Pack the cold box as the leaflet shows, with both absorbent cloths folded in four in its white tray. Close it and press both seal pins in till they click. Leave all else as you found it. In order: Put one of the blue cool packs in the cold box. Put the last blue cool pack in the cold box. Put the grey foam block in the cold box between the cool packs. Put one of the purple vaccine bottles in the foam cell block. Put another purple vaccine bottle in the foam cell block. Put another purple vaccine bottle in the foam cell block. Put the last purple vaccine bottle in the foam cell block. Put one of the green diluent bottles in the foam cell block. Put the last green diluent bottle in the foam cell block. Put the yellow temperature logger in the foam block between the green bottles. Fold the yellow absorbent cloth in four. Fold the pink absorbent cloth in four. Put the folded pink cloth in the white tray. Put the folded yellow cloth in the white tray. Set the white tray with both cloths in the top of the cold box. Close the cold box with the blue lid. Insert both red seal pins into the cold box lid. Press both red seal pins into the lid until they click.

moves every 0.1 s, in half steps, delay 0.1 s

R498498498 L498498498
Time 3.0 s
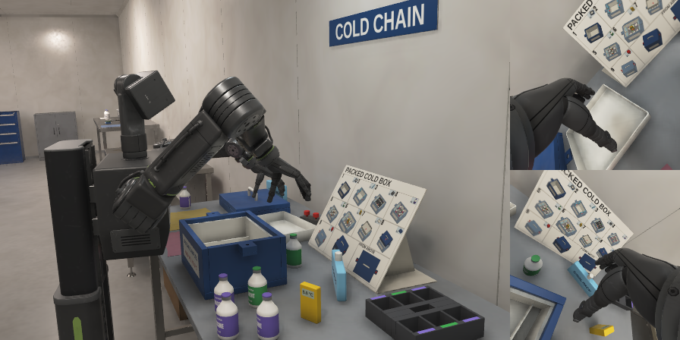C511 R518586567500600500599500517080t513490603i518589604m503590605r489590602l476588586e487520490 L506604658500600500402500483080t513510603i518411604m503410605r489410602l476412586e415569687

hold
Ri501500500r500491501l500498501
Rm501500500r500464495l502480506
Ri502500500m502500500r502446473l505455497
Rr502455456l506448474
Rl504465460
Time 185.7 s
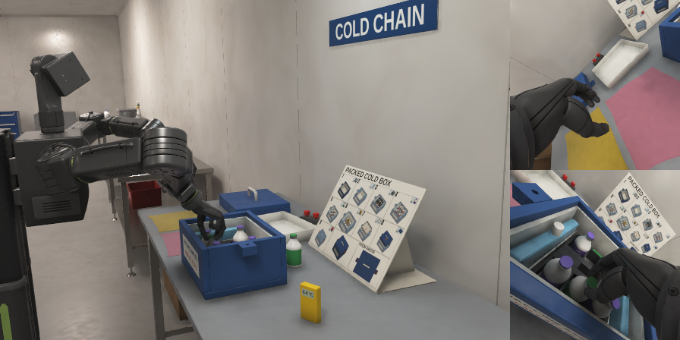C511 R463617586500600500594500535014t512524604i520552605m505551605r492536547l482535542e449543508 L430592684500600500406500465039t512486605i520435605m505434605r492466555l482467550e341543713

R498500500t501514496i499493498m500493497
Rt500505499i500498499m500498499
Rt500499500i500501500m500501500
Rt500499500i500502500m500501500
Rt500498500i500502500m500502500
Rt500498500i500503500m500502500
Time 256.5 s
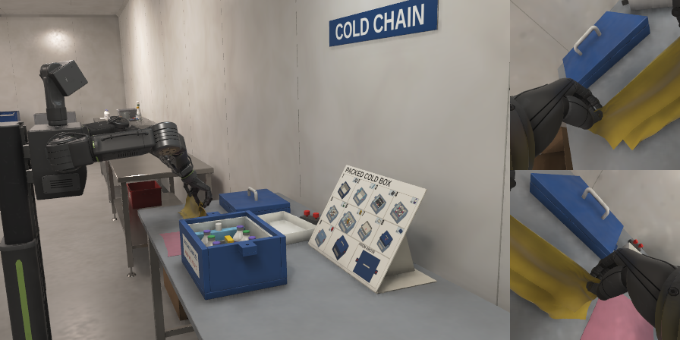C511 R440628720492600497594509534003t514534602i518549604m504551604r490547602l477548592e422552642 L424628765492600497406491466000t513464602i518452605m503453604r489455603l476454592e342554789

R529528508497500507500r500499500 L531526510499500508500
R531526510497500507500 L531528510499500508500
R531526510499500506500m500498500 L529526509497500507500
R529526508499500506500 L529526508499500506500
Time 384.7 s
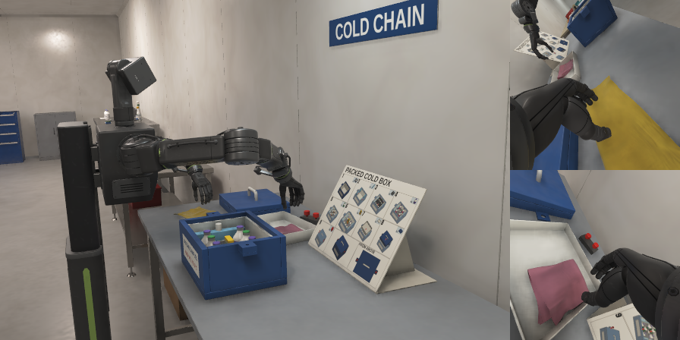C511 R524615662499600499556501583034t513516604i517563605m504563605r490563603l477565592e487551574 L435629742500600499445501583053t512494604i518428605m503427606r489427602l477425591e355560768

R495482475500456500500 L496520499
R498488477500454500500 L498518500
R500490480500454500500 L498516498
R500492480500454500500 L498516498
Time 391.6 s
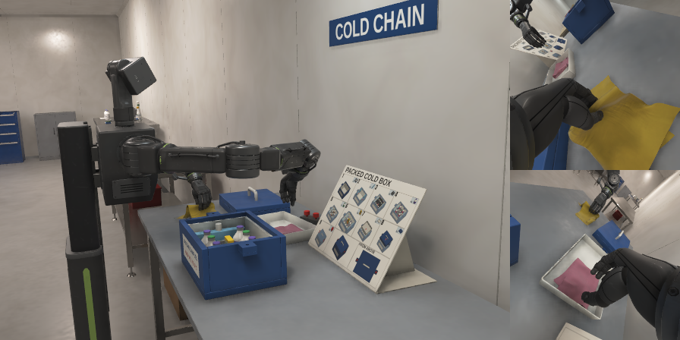C511 R523609650499600500456500590034t513516604i517563605m504563605r490563603l477565592e488560575 L435635742501600499445501583001t514464602i518451604m504452604r490454603l477453591e357562768

L502428490500492500500
L502426488500492500500
L502426490500492500500
L502426488500492500500
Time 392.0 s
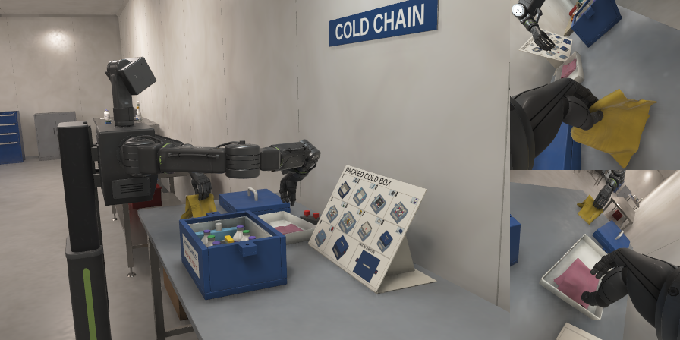C511 R523609650499600500456500590034t513516604i517563605m504563605r490563603l477565592e488560575 L435624741501600500441501581001t514464602i518451604m504452604r490454603l477453591e353559767

L500428490500492502500
L502432490500492502500
L501444492
L501460494500494500500
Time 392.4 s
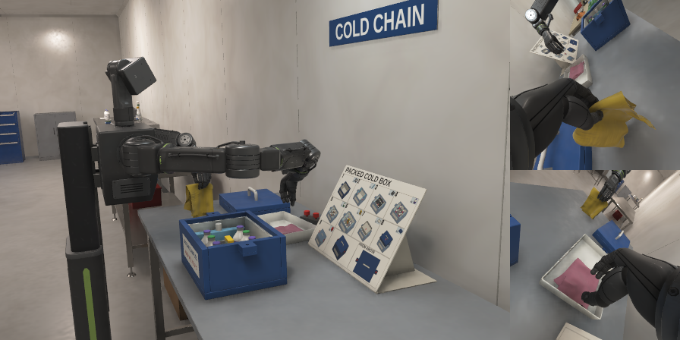C511 R523609650499600500456500590034t513516604i517563605m504563605r490563603l477565592e488560575 L436612739500600500437500578001t514464602i518451604m504452604r490454603l477453591e350558766

L499478496
hold
L498496498500500500500
hold
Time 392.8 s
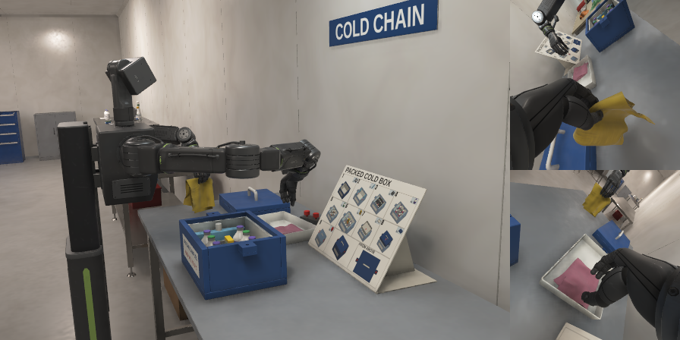C511 R523609650499600500456500590034t513516604i517563605m504563605r490563603l477565592e488560575 L436607739500600500435500576001t514464602i518451604m504452604r490454603l477453591e350557766

hold
hold
hold
hold
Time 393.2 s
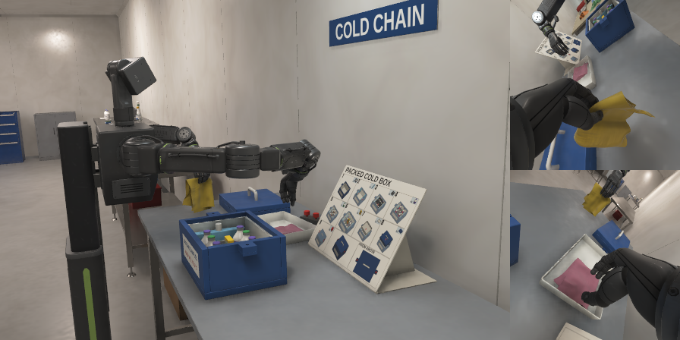C511 R523609650499600500456500590034t513516604i517563605m504563605r490563603l477565592e488560575 L436607739500600500435500576001t514464602i518451604m504452604r490454603l477453591e350557766

hold
hold
hold
hold
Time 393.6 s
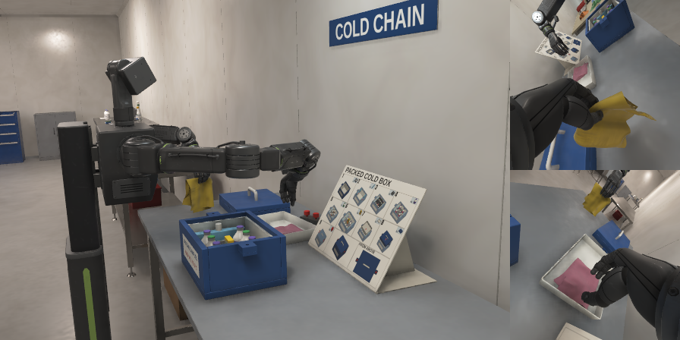C511 R523609650499600500456500590034t513516604i517563605m504563605r490563603l477565592e488560575 L436607739500600500435500576001t514464602i518451604m504452604r490454603l477453591e350557766

hold
hold
hold
hold
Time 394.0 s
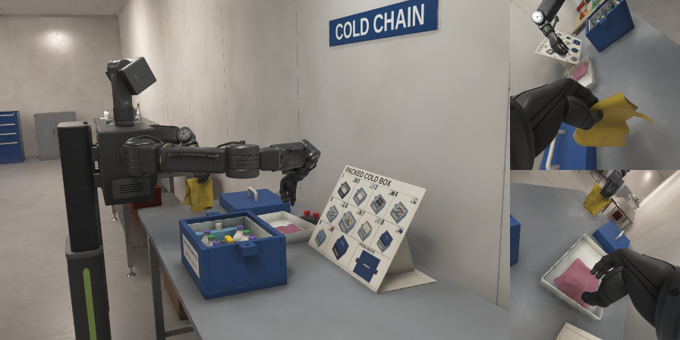C511 R523609650499600500456500590034t513516604i517563605m504563605r490563603l477565592e488560575 L436607739500600500435500576001t514464602i518451604m504452604r490454603l477453591e350557766

hold
hold
L509498483502494500500
L522498468502488502500
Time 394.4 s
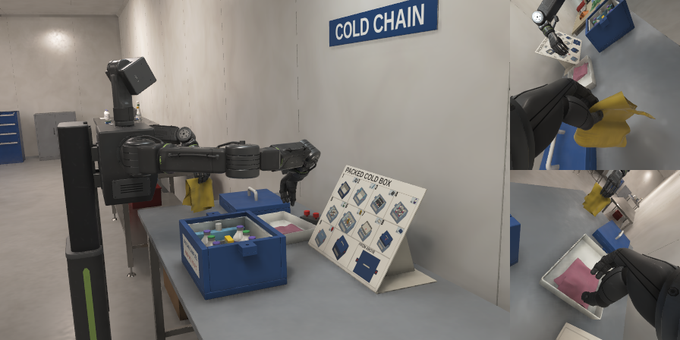C511 R523609650499600500456500590034t513516604i517563605m504563605r490563603l477565592e488560575 L436607739500600500435500576001t514464602i518451604m504452604r490454603l477453591e350557766

L541498447504482503500
L556498429505476505500
L564498418505470505500
L569498413505468505500e612514521
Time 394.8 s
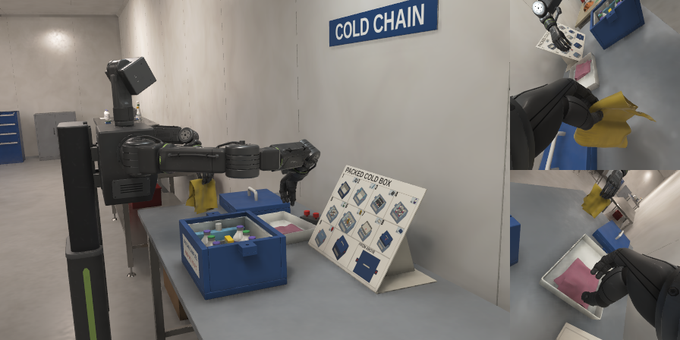C511 R523609650500600500456500590034t513516604i517563605m504563605r490563603l477565592e488560575 L442607732498600502429497570001t514464602i518451604m504452604r490454603l477453591e356559768

L570498411505466505500e621510515
L568498411505466505500
L563500414505466505500
L558502417503464505500
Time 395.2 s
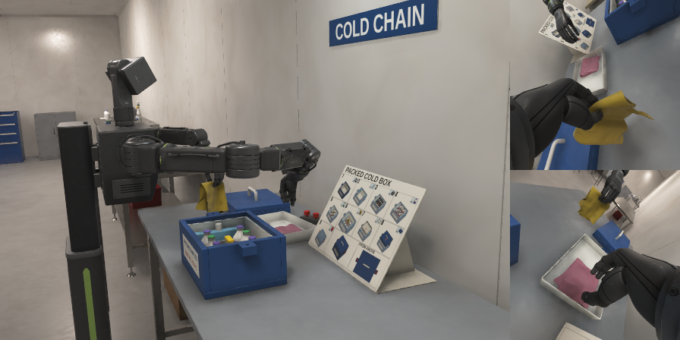C511 R523609650500600500456500590034t513516604i517563605m504563605r490563603l477565592e488560575 L453607718493600504417492555001t514464602i518451604m504452604r490454603l477453591e376561771

L549506424503460505500
L540508428503458505500
L535508431501456504500e608504467
L533508433501454504500e604492465
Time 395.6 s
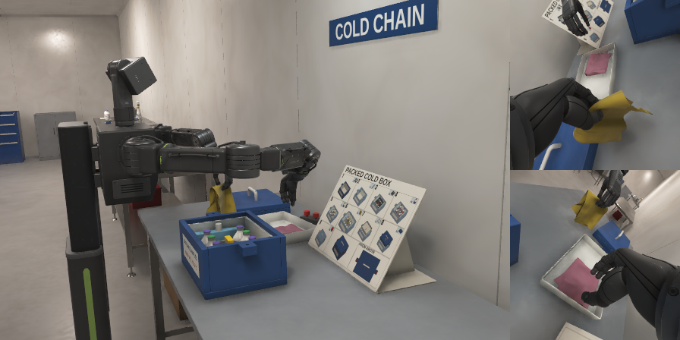C511 R523609650499600500456500590034t513516604i517563605m504563605r490563603l477565592e488560575 L463608704487599504407487533001t514464602i518451604m504452604r490454603l477453591e400563767

L531508433499454504500e604486455
L531510433501456506500e603476452
L531510433501456506500e601470442
L531512435501456506500e598468435
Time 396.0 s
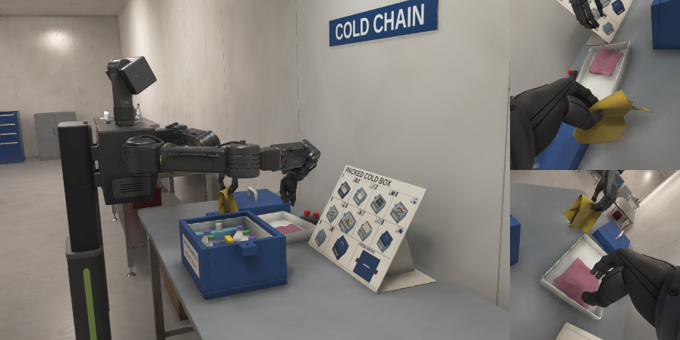C511 R523609650500600500456500590034t513516604i517563605m504563605r490563603l477565592e488560575 L468610694484599501402484511001t514464602i518451604m504452604r490454603l477453591e413561762

L530510437501456504500e590466432
L531510443501456504500e580466432
L536512458502460502500e564466439
L541512477502464500500e549464446
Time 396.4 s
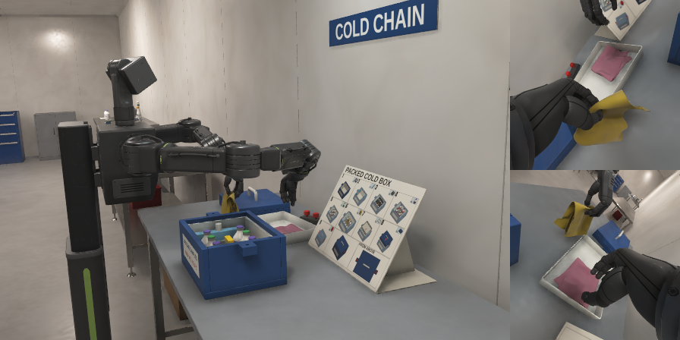C511 R523609650499600500456499590034t513516604i517563605m504563605r490563603l477565592e488560575 L473612683480598497403480486001t513464602i518451604m504452604r490454603l477453591e429555751

L543514496500468498500e532466461
L545514510501470496500e522468470
L545516519501474494500e517470473
L547516521503478493500e518472471
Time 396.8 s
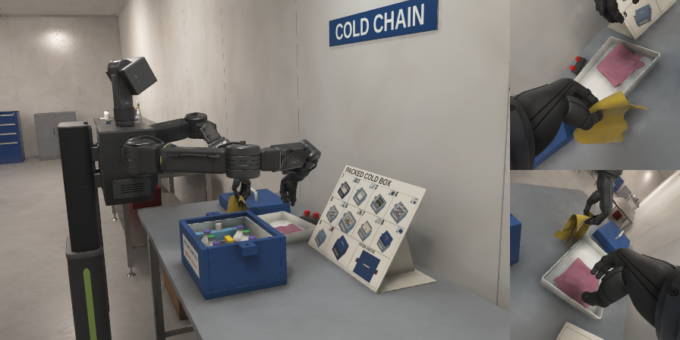C511 R523609650499600500456499590034t513516604i517563605m504563605r490563603l477565592e488560575 L481614681481598493408480467001t513464602i518451604m504451604r490454603l477453591e435549744

L547516521503484493500e515472472
L547516523503490493500e512478478
L546516525503496493500e509488483
L544518525504498491500e508502489
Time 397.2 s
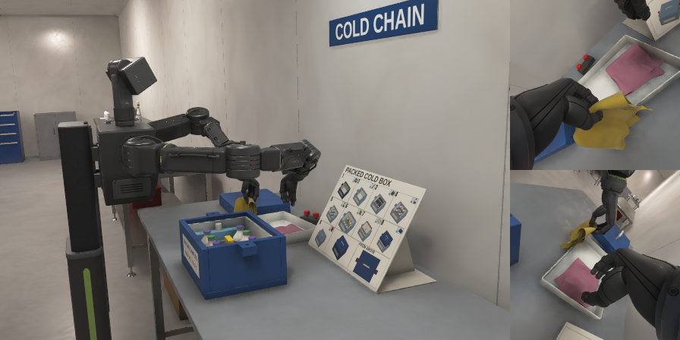C511 R523610650499600500456499590034t513516604i517563605m504563605r490563603l477565592e488560575 L489617684485599493411484457001t513464602i518451604m504451604r490454603l477453591e438545739

L544518525e507512493
R498498502 L543520522501500494500e510518492
L541522522
L539524520
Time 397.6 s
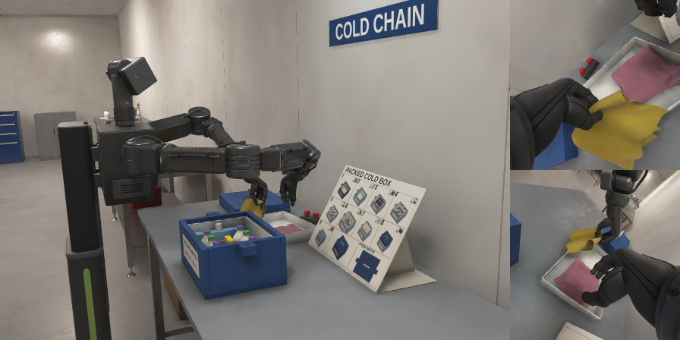C511 R523609650499600500456499590034t513516604i517563605m504563605r490563603l477565592e488560575 L497621688489599495411488456001t513464602i518451604m504451604r490454603l477453591e439545738

L539524520
L537524519500500500500
L537524521500500502500e509536494
L535522519497500504500e510534492
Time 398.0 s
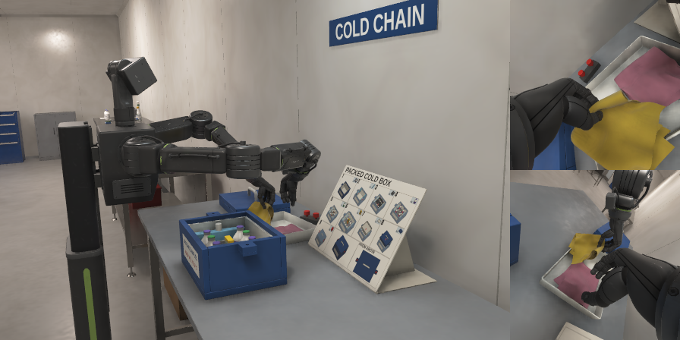C511 R523610650499600500456499590034t513516604i517563605m504563605r490563603l477565592e488560575 L504625692489599495411488456001t513464602i518451604m504451604r490454603l477453591e441549737

L535522519497500506500
L533522518497500506500
L528516515497500504500
L520512512498500502500
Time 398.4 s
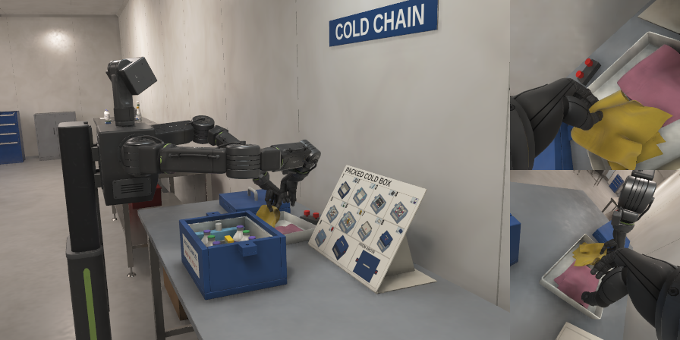C511 R523610650499600500456499590034t513516604i517563605m504563605r490563603l477565592e488560575 L510629695486599493411484456001t513464602i518451604m504451604r490454603l477453591e442554735

L511506508
hold
hold
hold
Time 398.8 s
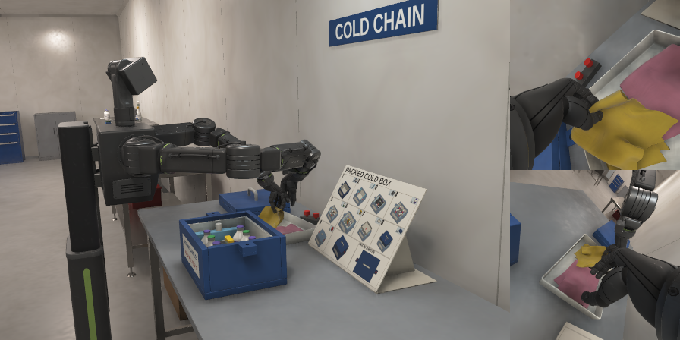C511 R523610650499600500456499590034t513516604i517563605m504563605r490563603l477565592e488560575 L513631696485598492412483456001t513464602i518451604m504451604r490454603l477453591e443556734

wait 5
L500504502500502502500
L503508505497502504500
L509516504497506507500
L515522505497506507500
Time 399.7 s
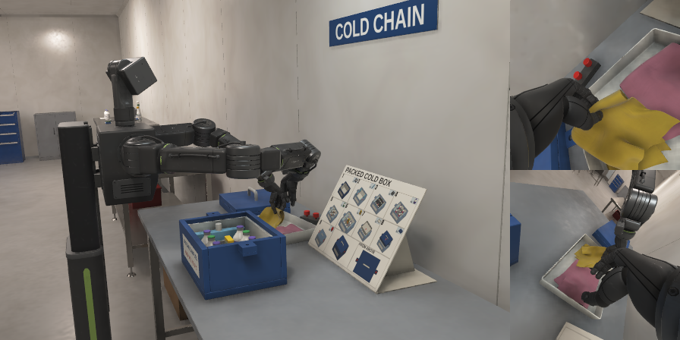C511 R523609650499600500456499590034t513516604i517563605m504563605r490563603l477565592e488560575 L514632697483598492411481457001t513464602i518451604m504451604r490454603l477453591e443557734

L517526505496508509500
L515528505497508507500
L513528505497508507500
L509526504497506506500
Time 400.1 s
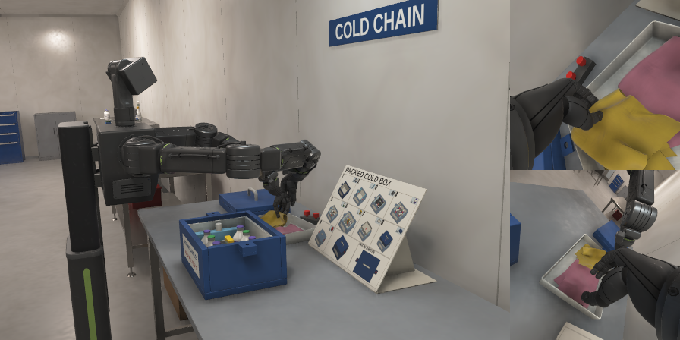C511 R523610650499600500456499590034t513516604i517563605m504563605r490563603l477565592e488560575 L517636697477597491411476462001t513464602i518451604m504451604r490454603l477453591e445561731

L506522503497504504500
L504516501498504502500
L502510500
hold
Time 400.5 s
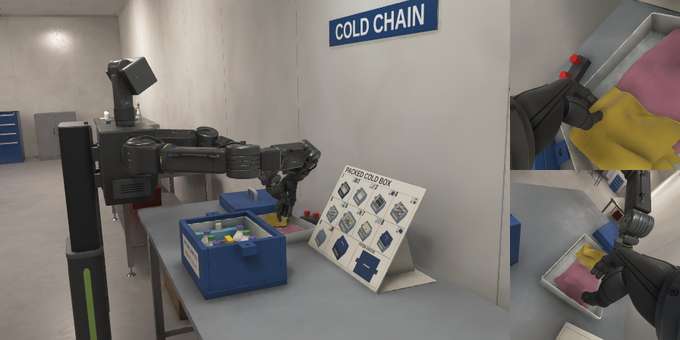C511 R523610650499600500456499590034t513516604i517563605m504563605r490563603l477565592e488560575 L518640698475596490410473465001t513464602i518451604m504451604r490454603l477453591e445564729

L498500502500500500500
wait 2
L496498499502500498500
L494496499503500496500t500497499i499503499m499500500r499498500l500498501
L492494499503500493500t500505502i499498501m499496501r499494500l500493501
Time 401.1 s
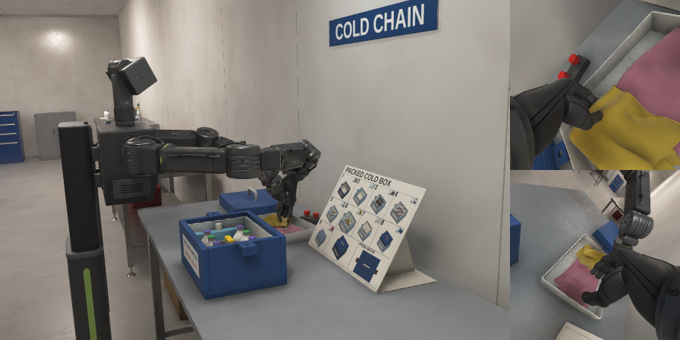C511 R523610650499600500456499590034t513516604i517563605m504563605r490563603l477565592e488560575 L518640698475596490410473465001t513464602i518451604m504451604r490454603l477453591e446565729

L490492498504500489500t499510502i500496501m500495501r500493500l500493500e496488509
L489490496505500487500t499517502i500490501m500490501r500489500l500492500e496484509
L487488495505500487500i500490500m500491500r500491500l500492500e496482509
L487484495504500489500m500493500r500493500l500492500
